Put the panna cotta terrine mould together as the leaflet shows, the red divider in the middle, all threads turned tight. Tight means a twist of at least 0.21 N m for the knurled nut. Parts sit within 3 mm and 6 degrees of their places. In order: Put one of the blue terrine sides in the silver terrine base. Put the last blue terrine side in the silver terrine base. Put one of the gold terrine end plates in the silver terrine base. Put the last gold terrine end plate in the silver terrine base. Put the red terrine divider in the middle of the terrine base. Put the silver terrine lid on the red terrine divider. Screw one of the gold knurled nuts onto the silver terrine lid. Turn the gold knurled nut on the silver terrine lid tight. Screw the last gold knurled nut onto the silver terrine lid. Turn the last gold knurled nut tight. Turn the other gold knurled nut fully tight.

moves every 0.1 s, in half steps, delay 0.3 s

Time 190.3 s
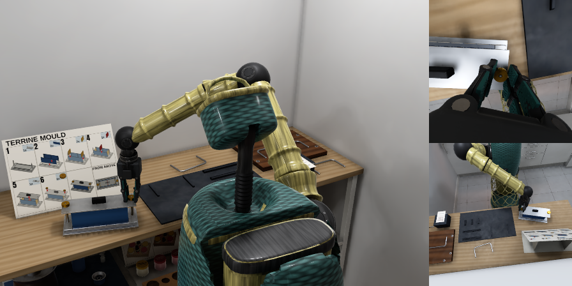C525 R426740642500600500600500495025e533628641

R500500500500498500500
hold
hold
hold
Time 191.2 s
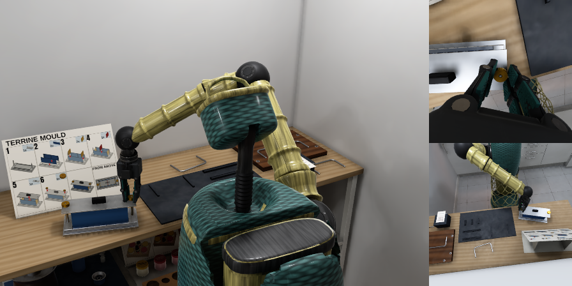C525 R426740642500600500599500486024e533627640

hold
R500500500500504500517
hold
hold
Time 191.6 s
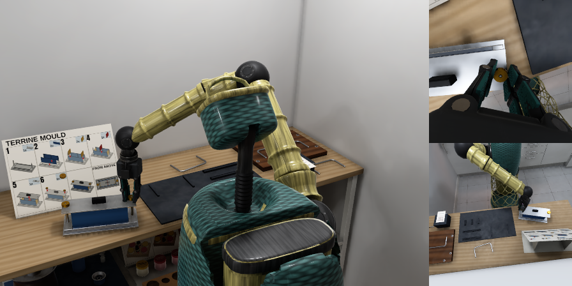C525 R426740642500600500598500480025e532626640

hold
R500490498
R500472498
R496458499500488500500
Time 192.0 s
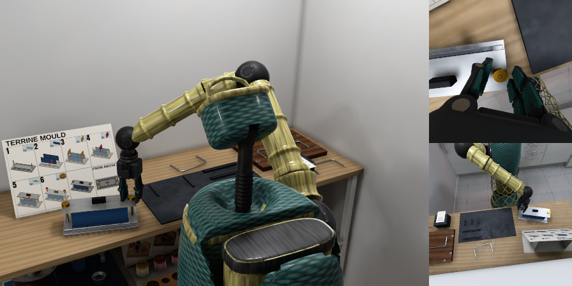C525 R426740642500600500598500479042e532626639

R487456497500470500500
R479466497500456500500
R472474496500444500500
R472482494500438500500
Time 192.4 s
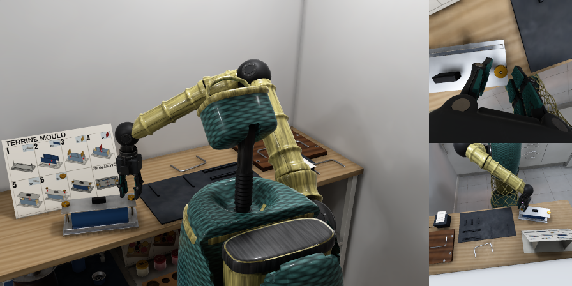C525 R426735642499600500598501482042e534625639

R472490494502438500500
R472492494500438500500
R472496494500438500500
R472496494500438500500
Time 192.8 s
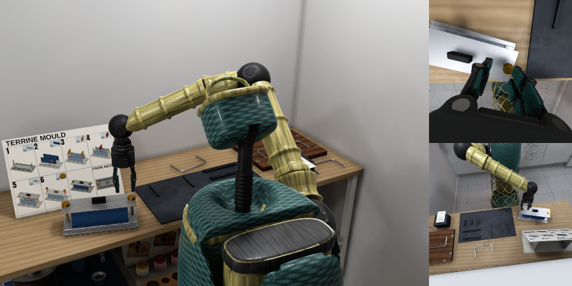C525 R420729641500600500597501523042e533629642

R472498492500438500500
R472498494500438500500
R472500494500438500500
R472500494500438502500
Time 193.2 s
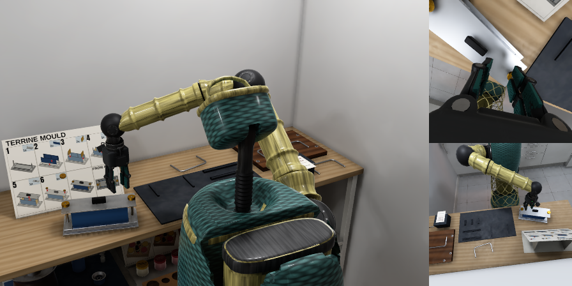C525 R414727640500600500575500566042e529636645

R472502494500438502500
R472500494500438500500
R472500494502438500500
R472500494500438500500
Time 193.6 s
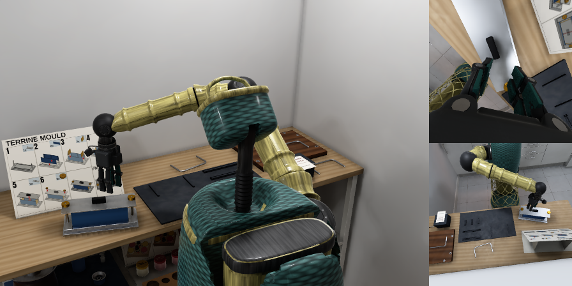C525 R408727639500600500536500593042e525643648

R472500494500438500500
R472502494500438500500
R472500494500438500500
R472500494500438502500
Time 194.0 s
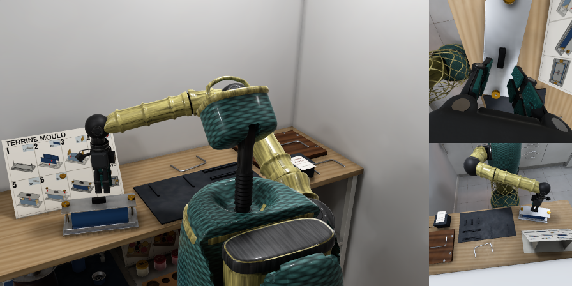C525 R402727637500600500489500599042e519650649

R472500494500438502500
R472500494502438500500
R472500494502438500500
R472500492500438500500
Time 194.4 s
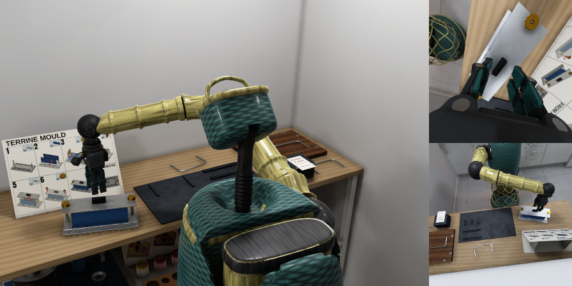C525 R396727636500600500444500583042e514656649

R474500493500438500500
R474500493500438500500
R472500494500438502500
R472500494500438502500
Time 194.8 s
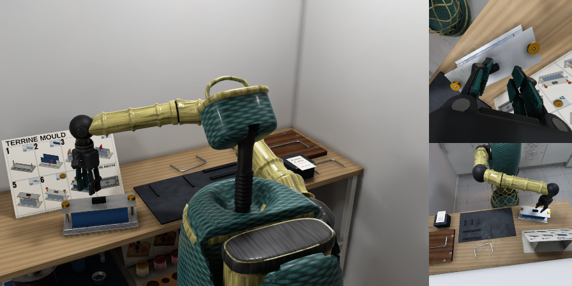C525 R389727635501600500412500547042e508661648

R472500494500438500500
R472500494500438500500
R472502492500438500500
R472502494502438500500
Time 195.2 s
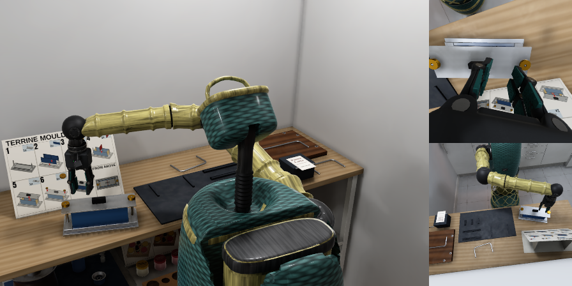C525 R383727633500600500400500501042e503666647

R472502494502438502500
R472502494500438502500
R472502494500438500500
R474504495500442500500
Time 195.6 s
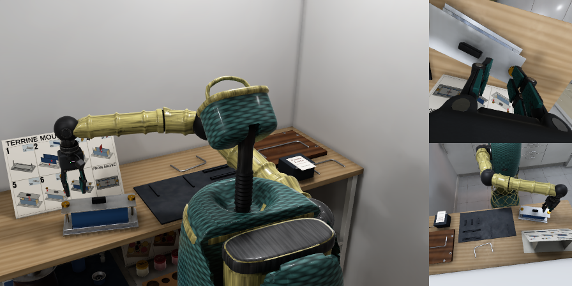C525 R377728632501600500411501454042e496670644

R479506497500452500500
R485510495500466502500
R491514498502480502500
R498514498502488500500
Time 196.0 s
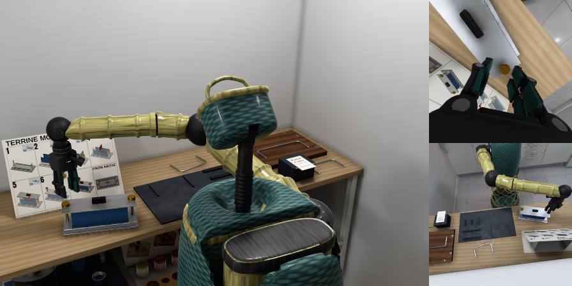C525 R371728631500600500442500419042e490674641

R500512498
R500510498
hold
R500502500
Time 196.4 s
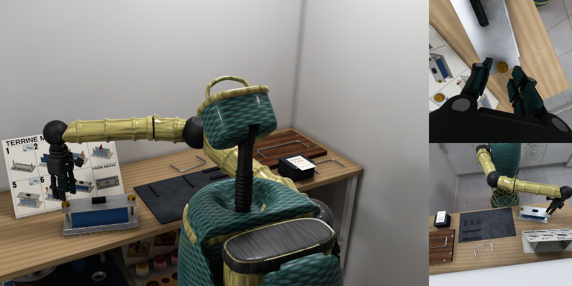C525 R369731631500600500458501409042e488676640

hold
hold
hold
R500510498
R502520498
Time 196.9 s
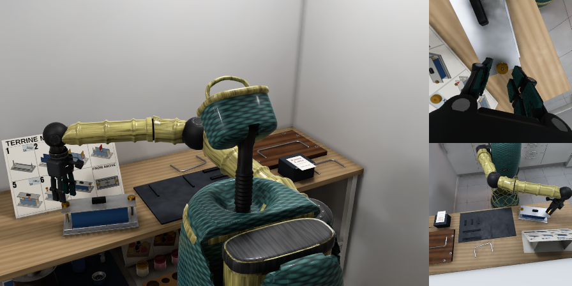C525 R368732630500600501458501409042e488677640

R502526498
R502524498
R500520498
R500514498
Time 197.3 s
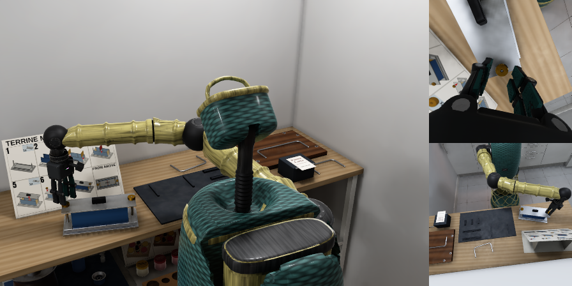C525 R369735630500600501458501409042e488678640

hold
R500502500
hold
hold
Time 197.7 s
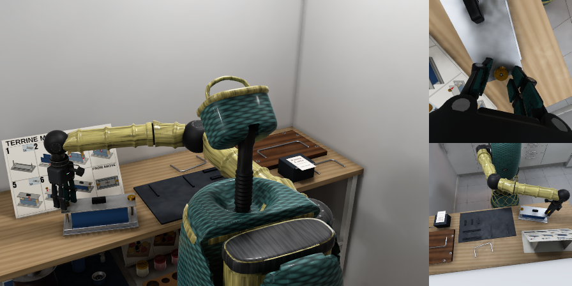C525 R369739630500600501458501409042e488680641

hold
R502500500498500500460
R502500500498500500460
R500500500500500500460
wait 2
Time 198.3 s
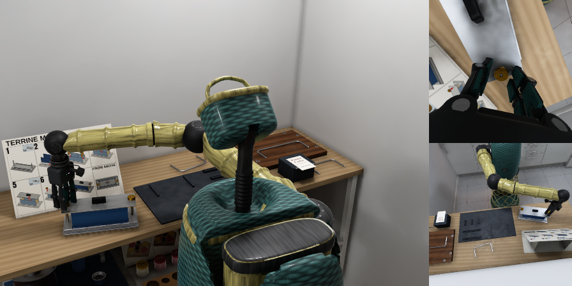C525 R369740630500600500458500409041e488680641

hold
R500500500500508500500
R500500500500524500500
R502500500500546500500
R502500500500568500500
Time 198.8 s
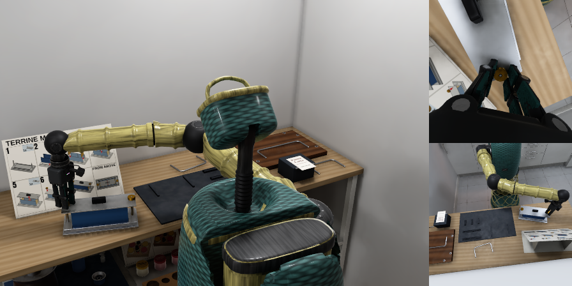C525 R369740630500600500458500409024e488680641

R502500500500584500500e501472494
R502500500500596500500
R502500500500604500500e498472492
R502500500500604500500
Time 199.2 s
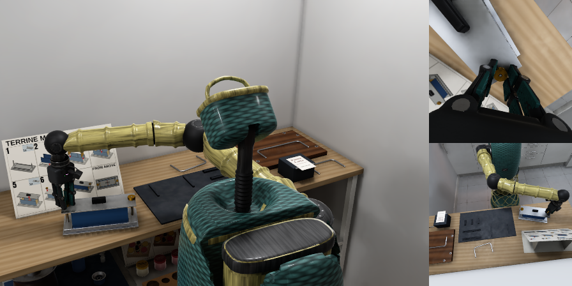C525 R369740630500600500431500428024e488679641

R502500500500604498500
R502500500500604498500
R502502500500604500500
R502502500500604500500e497470488
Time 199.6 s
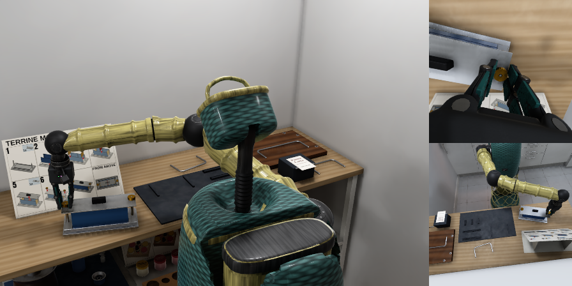C525 R369740630500600500400500496024e488673639

R502502500500604498500
R502502500500604498500
R502502500500600498500
R502502500500582498500
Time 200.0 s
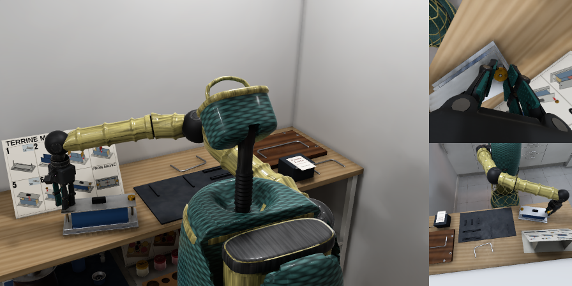C525 R369740630499600500427500569024e488668637

R502502500500564500500
R502502500500554500500
R502502500500552498500
R502502500500552498500
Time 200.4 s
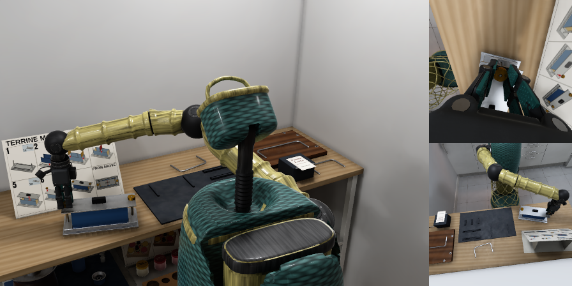C525 R369740630500600500491500600024e487663635

R502502500500550500500
R502502500500538500500
R502502500500526498500
R502502500500520498500
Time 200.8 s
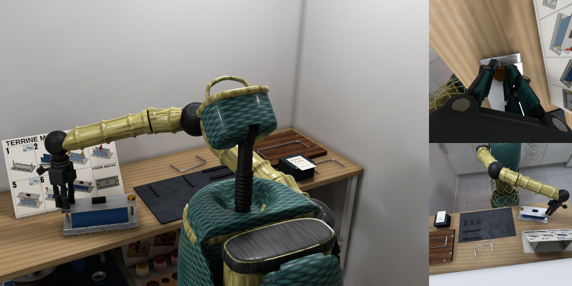C525 R369740630500600500531500595024e487660633

R502502498500518500500
R502502500500518500500
R502502500500518500500
R502502500500518498500
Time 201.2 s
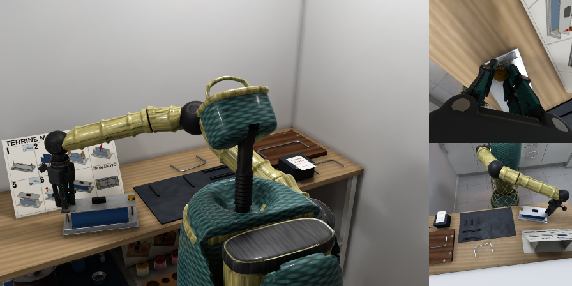C525 R369740630500600500551500586024e487659632

R502502500500518498500
R502502500500518500500
R502502500502518500500
R502502500500518500500
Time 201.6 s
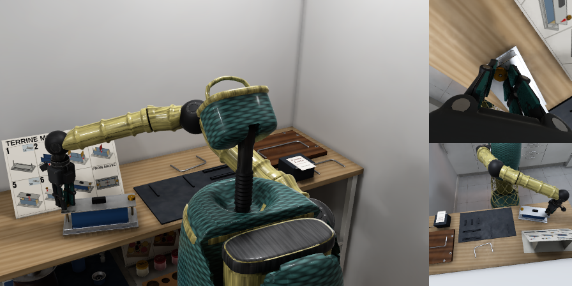C525 R369740630500600500562500578024e486658631

R502502500500518498500e496490491
R502502500500518498500
R502502500500518500500
R502502500500518500500
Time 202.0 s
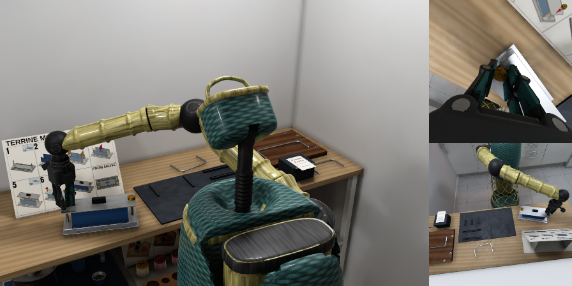C525 R369740630499600500572500569024e486657631

R502502500500518498500
R502502500500520498500
R502502500500520500500
R502502500502518500500
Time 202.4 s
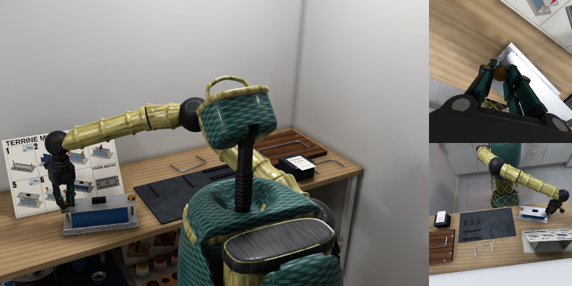C525 R369740630499600500580501560024e486655629

R502502500502518498500
R502502500500518498500
R502502500500518500500
R502502500500520500500
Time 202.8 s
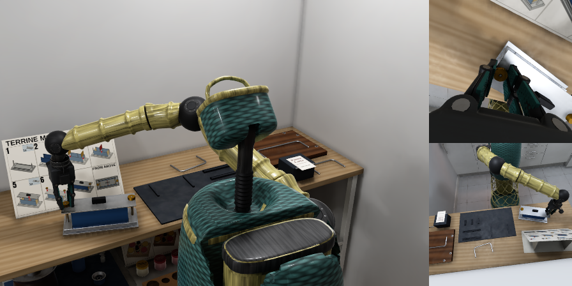C525 R369740630499600500588500548024e486654629

R502502500500520500500
R502502500500518498500
R502502500500518498500
R502502500500520500500
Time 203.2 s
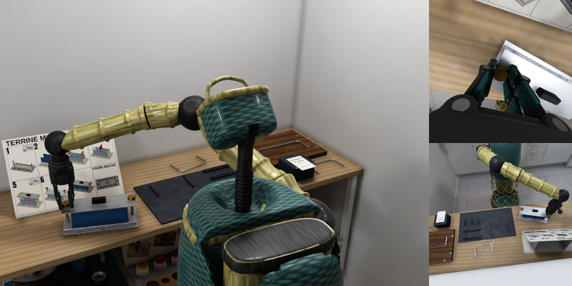C525 R369740630500600500593500536025e485653628

R502502500500520500500
R502502500500520500500
R502502500500522498500
R502502500500532498500
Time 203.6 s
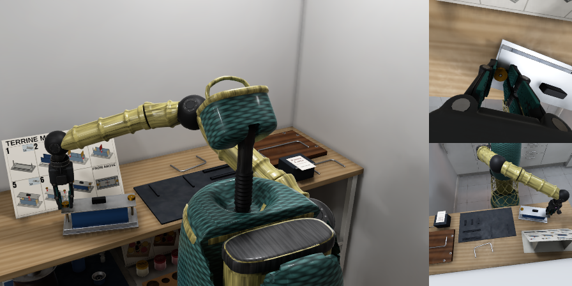C525 R369740630500600500597500524025e485652627

R502502500500544500500
R502500500500552500500e498490492
R502500500500552498500
R500500500500488500500
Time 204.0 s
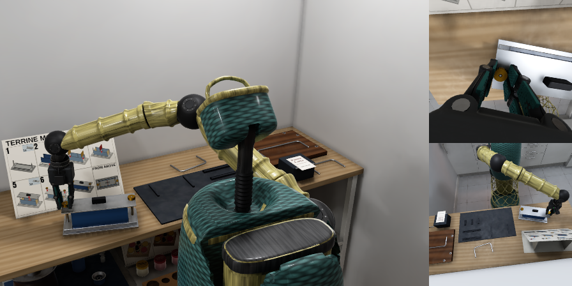C525 R369740630500600500600500505025e484651626

Re503504505
hold
hold
hold
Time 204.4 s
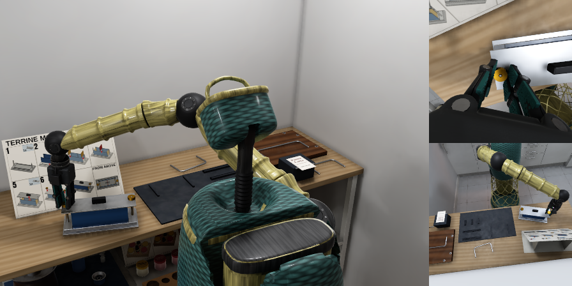C525 R369740630500600500599500486025e484650625

R500500500500508500500
R500500500500514500500
R500500500500512500500
hold
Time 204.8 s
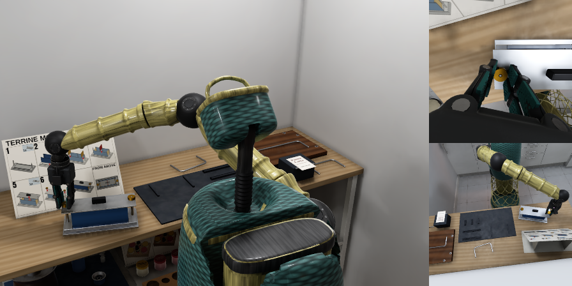C525 R369740630499600500600501491024e484650625

hold
R500500500500518500500e504510509
R500500500500534500500e505512511
R500500500500536500500
